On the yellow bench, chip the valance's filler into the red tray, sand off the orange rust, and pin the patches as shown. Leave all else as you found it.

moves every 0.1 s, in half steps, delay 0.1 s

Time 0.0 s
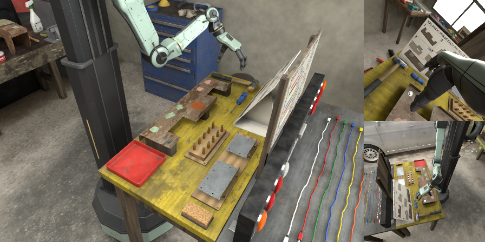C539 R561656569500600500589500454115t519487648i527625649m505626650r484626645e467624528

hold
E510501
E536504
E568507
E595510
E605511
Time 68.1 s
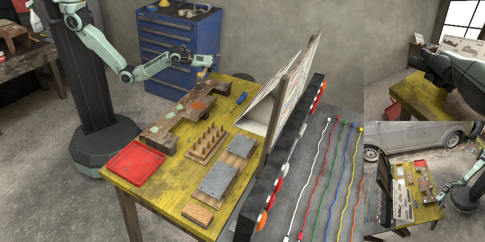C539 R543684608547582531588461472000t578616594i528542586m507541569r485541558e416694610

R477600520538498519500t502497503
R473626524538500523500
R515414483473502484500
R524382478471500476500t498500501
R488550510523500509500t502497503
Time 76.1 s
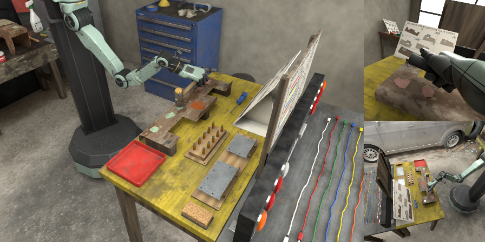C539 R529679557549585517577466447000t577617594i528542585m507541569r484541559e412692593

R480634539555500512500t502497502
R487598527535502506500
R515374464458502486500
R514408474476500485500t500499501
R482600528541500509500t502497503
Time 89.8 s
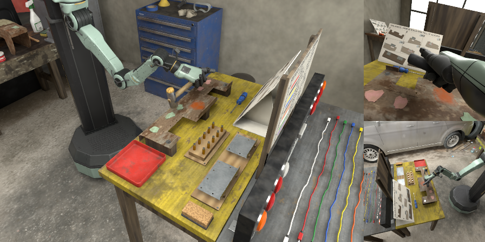C539 R523672539549585517573470439000t579616594i529542585m507542569r484541559e414686583

R473520496515494519500
R479660563560496523500
R490650563551500517500
R504446476476500499500
R507384448461500487500
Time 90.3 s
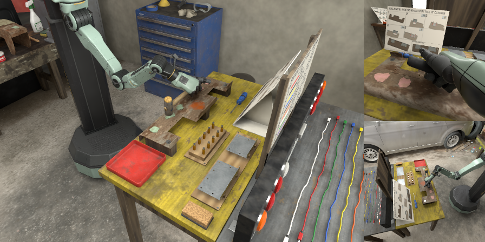C539 R517685543534587536578495438000t579615595i528542587m507541569r485541558e413686580

R495530510518502498500
R489640561554502511500
R503494498496500500500
R512368445454500487500t500499500
R501494494505500492500
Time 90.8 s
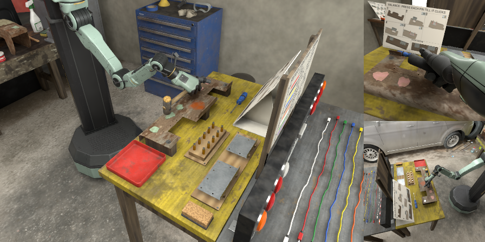C539 R517681541534589530578491438000t579616594i528543585m507542569r485541559e414684580

R488650570560500509500
R512578559529502505500
R536430515478502495500t499500501
R532424494480498484500
R505456492494500490500t501498502
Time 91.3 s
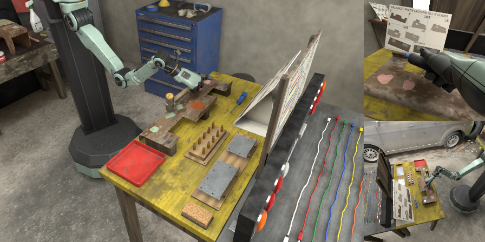C539 R521681545535589530578490438000t578616593i529543585m507542568r485541559e416684582

hold
hold
R503498501495500503500
R501496502493500507500
hold
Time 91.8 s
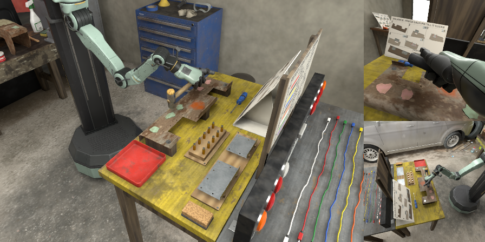C539 R522676544541587529577484438000t578616593i529543585m507542568r485541559e416684582

hold
R494492483490500504500
R486486464489502502500
R479480445488502503500
R474476433483502504500
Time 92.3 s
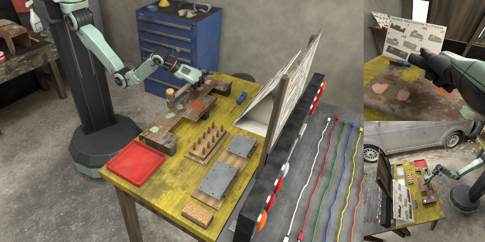C539 R521675540541587527577483438000t578616593i529543585m507542568r485541559e415683580

R471474428482502505500
R468476428480504506500
R466476429480504506500
R466474429482504505500
R465474430482504505500
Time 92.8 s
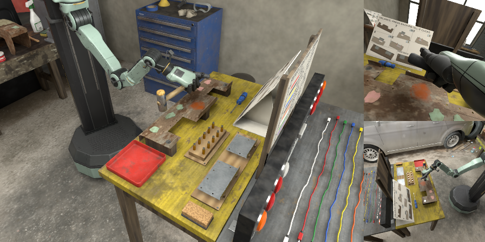C539 R513669520542589515575475439000t578616593i529543585m507542568r485541559e413680572

R464476435482504505500
R469480448483502506500
R477484465485502507500
R488490481
hold
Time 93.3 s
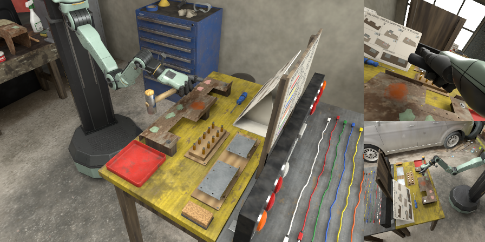C539 R504665503542590505573469440000t578616593i529543585m507542568r485541558e409676565

hold
hold
hold
hold
R499496503
hold
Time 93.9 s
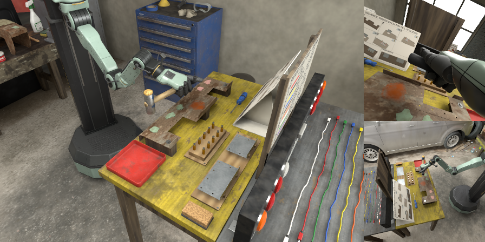C539 R504665503542591504573469439000t578616593i529543585m507542568r485541558e409676565

hold
hold
R502614551542502506500
R504708592579502504500
R502570529521500503500
R494362442447500503500t499500501
